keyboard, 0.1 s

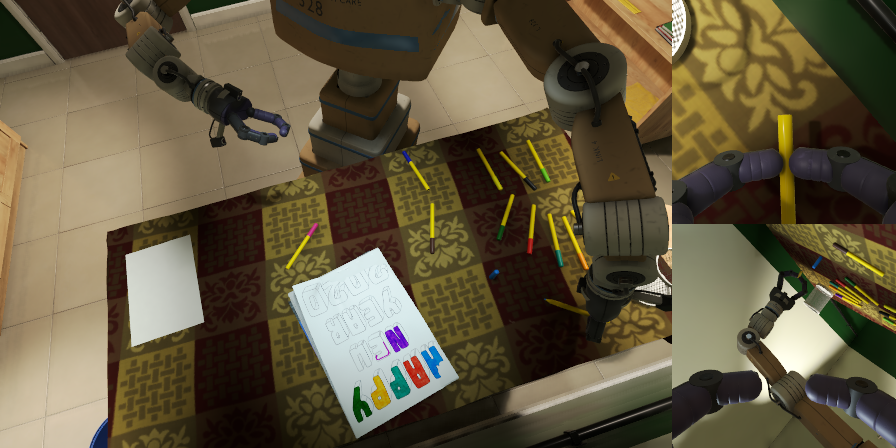R -131 516 444, 85 18 -49, 32 57 76, 24, tips 0 -21 130, 0 20 131. L 423 695 153, 31 94 -13, -39 0 -92, 3, tips 0 11 130, 0 -8 131. Camera 734, -6 89 45, 100 6 0

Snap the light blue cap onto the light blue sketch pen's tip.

R> a1 f1 k1 j1 L> a6 r2 w2 e1 j1 x3 index 0 1 0
